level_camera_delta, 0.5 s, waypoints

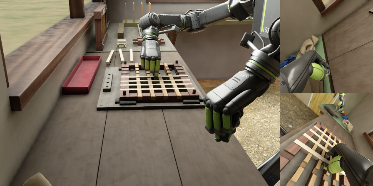R 54 355 1093, -1 100 -4, 4 -4 -100, 1, tips 16 36 124, 18 59 125, 7 45 63, -10 43 56, -22 42 51. L 158 294 522, 1 100 1, 98 -1 21, 0, tips 14 -38 123, 19 -49 125, 6 -44 68, -10 -41 60, -21 -40 55. Base. Camera 378, 0 36 93, 100 1 0

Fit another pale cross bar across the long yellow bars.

R501506500500500500499t503529487i503471485m500500500r500500500l500500500 L501499500499499501501t501497499i500498500m500500500r500500500l501500501 B500500501
